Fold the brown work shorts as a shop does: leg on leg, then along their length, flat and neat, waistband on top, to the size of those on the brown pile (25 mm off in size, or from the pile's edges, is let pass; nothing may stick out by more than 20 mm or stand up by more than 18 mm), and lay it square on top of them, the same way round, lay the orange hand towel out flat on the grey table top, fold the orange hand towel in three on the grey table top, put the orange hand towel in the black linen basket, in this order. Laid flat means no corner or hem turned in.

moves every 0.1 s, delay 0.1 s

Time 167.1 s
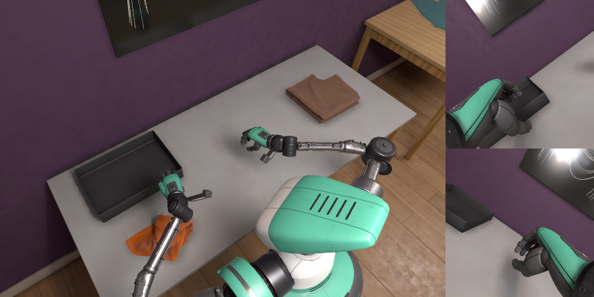C553 R519775456465591523438459567013t515532624i521560625m504561625r487561622l472564609e640749430 L450775409492591541541540418060t515491624i521415626m504415625r487415622l472413609e439750291

R501500500 B495560500
B495558499
B496556499
B496554499
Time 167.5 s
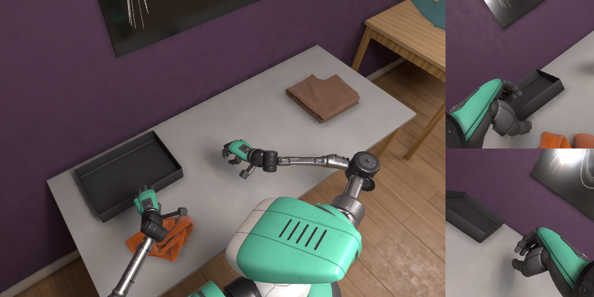C553 R499775439465591523439459567013t515532624i521560625m504561625r487561622l472564609e617749410 L429775391492591541541540418060t515491624i521415626m504415625r487415622l472413609e416750271

B496552499
B496549499
B497546500
B497544500
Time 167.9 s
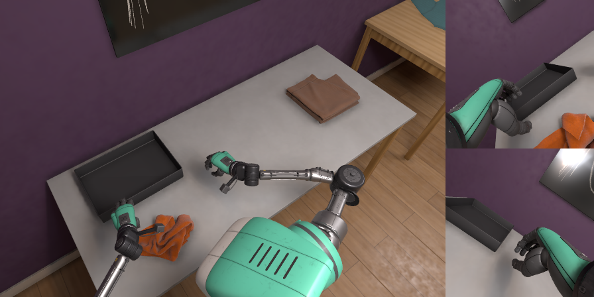C553 R483775425465591523439459568013t515532624i521560625m504561625r487561622l472564609e601749397 L414775378492591541541540418060t515491624i521415626m504415625r487415622l472413609e399750258

B497541499
B497538499
B497535500
B497533500
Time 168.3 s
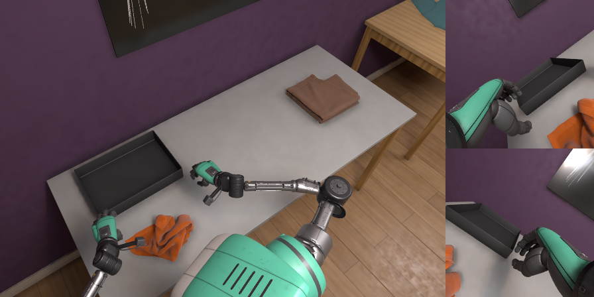C553 R471775415465591523439459568013t515532624i521560625m504561625r487561622l472564609e589749386 L401775368492591541541540418060t515491624i521415626m504415625r487415622l472413609e387750248

B497529499
B498526499
B498523500
B499519500
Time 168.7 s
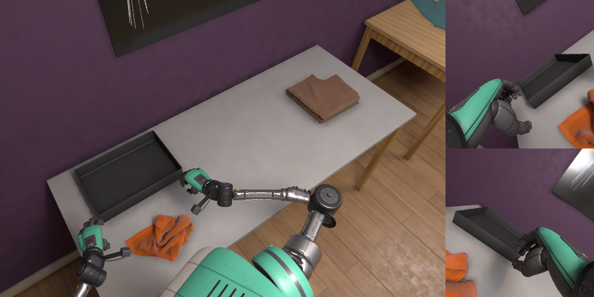C553 R463775409465591523439459568013t515532624i521560625m504561625r487561622l472564609e582749380 L394775362492591541541540418060t515491624i521415626m504415625r487415622l472413609e380750243

B499516500
B499512500
B499509500
B500505500
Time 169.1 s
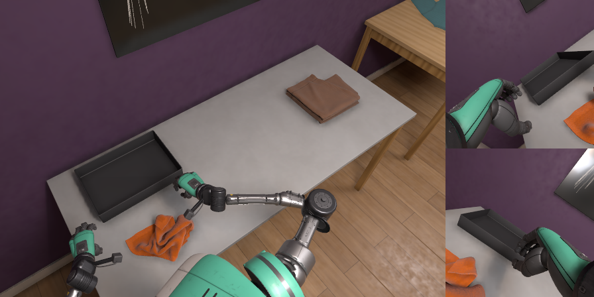C553 R458775405465591523439459568013t515532624i521560625m504561625r487561622l472564609e577749376 L389775358492591541541540418060t515491624i521415626m504415625r487415622l472413609e375750238

hold
hold
hold
hold
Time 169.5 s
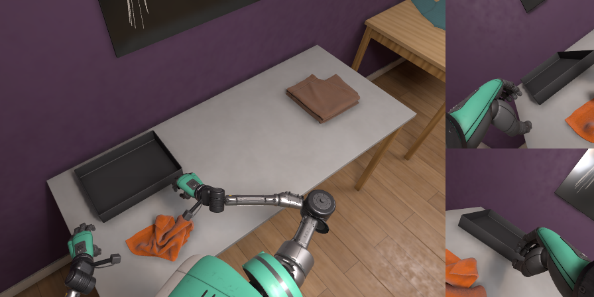C553 R458775405465591523439459568013t515532624i521560625m504561625r487561622l472564609e576749375 L388775358492591541541540418060t515491624i521415626m504415625r487415622l472413609e374750238

hold
hold
hold
R500500500i500501501m500501500r500501500 L500500500m500501500r500501500l500501500
R498502496501500501500t500494500i500507501m500506500r500507500l501506500 L500503501498499499500t500494500i500505500m500506500r500506500l500506500
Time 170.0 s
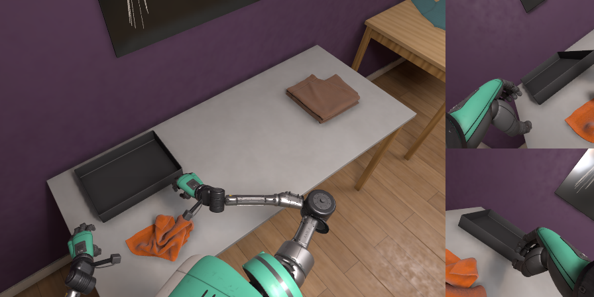C553 R458775405465591523439459568013t515532624i521560625m504561625r487561622l472564609e576749375 L388775358492591541541540418060t515491624i521415626m504415625r487415622l472413609e374750238

R496505492503501502500t500491500i500510500m500509500r500510500l501509500 L500508501497499499500t500488500i500511500m500512500r500512500l500511500
R494507490504501503500 L500511502495499498500t500488500i500511500m500512500r500511500l500511500
R493508489505501503500l500504500 L500513502494498498500t500496499i500502499m500502499r500505500l500505500
R492510487505501503500i500501500 L501514503494498498500t501482496i500509498m500505498r500503500l500503500
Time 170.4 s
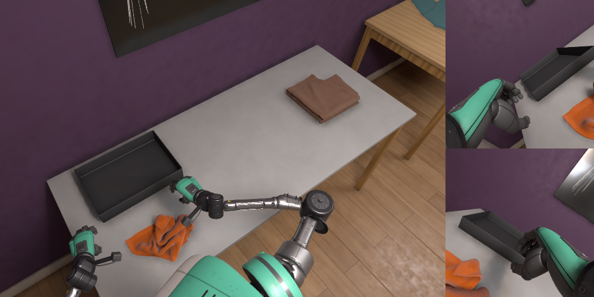C553 R456777402462589527441455567031t515524624i521570625m504570625r487570622l473572609e575751376 L388779358493593536543535417038t515480624i521426626m504427626r487427622l472425609e373751239

R492512487506501503500 L501516503494498498500t499499500i500503500m500502500
R492513487506501504500 L500518503493498497500t500492499i500507500m500504500r500501500
R492514487506502504500 L501518503492497497500t499507502i500499501m500500501
R492515487506502504500 L501519504493497497500
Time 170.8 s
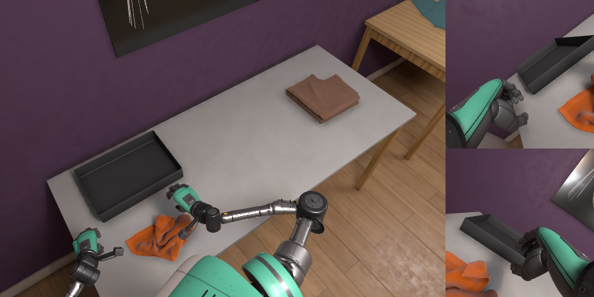C553 R452782396459584535444446563032t515524624i521570625m504570625r487571622l473573609e572755377 L388786359496596527547525415027t515472623i521431625m504430625r488428622l472426609e373753244

R492515488506502504500 L501519504494498497500
R493516489506502504500 L501519503494499497500
R493516490505502504500 L501518503494499498500
R494517491505501503500 L501518503494499498500
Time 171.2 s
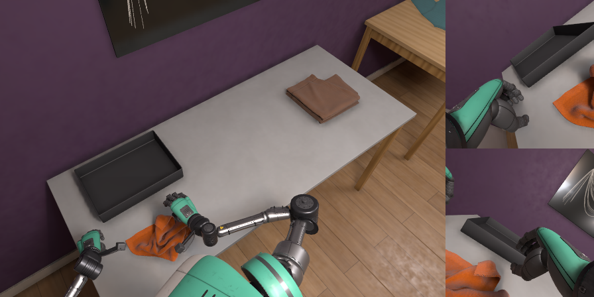C553 R449788392455578543450438560032t515524624i521570625m504570625r487571622l473573609e567762377 L389794360500598517550515415033t515478625i521429626m504429625r488428622l472426609e373755249

R494516492505501503500 L502518503495499498500
R495516493504502503500e490512500 L502517503496499498500e501502509
R495515494503502503500 L502515503496499498500
R496513495503501502500 L500512502496499499500
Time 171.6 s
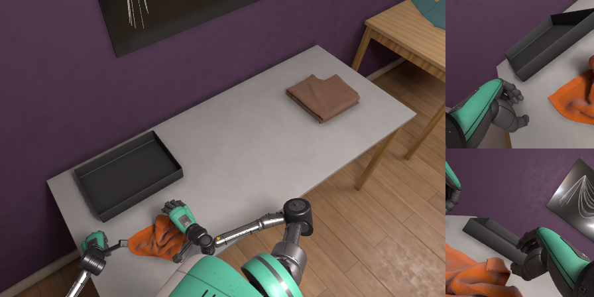C553 R446795388453573549454432557032t515524624i521570625m504570625r487571622l473573609e563768377 L390802361503599510551508415033t515478625i521429626m504429625r488428622l472426609e373757254

R497512496503501502500 L501511501497499499500
R498506498 L501506501
hold
L500499500500500500500
